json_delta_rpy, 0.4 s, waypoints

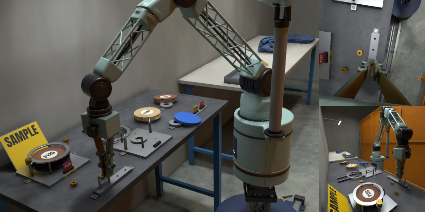R 655 562 921, 0 0 -100, -91 42 0, 9. Base. Camera 256 1657 1619, 15 -92 -36, -99 -14 -6

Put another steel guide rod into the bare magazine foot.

{"arm": {"position": {"x": -0.3, "y": -15.2, "z": 62.4}, "grip": 0.00}, "base": {"forward": 0.0, "left": 0.1, "turn_left": 0.0}}
